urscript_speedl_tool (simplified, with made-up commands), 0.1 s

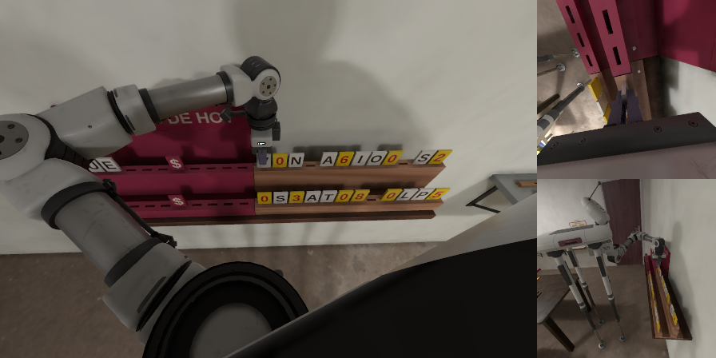R -16 416 396, 1 100 -1, -2 1 100, 5. Base. Head -23 52. Camera 1428, 0 79 61, 100 0 0

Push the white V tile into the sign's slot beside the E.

speedl(in_tool([-0.001, -0.001, -0.090, 0.00, 0.00, 0.00]), a=5)
rq_move(255)
set_base([0.000, 0.000, 0.00])
set_head([0.00, 0.00])
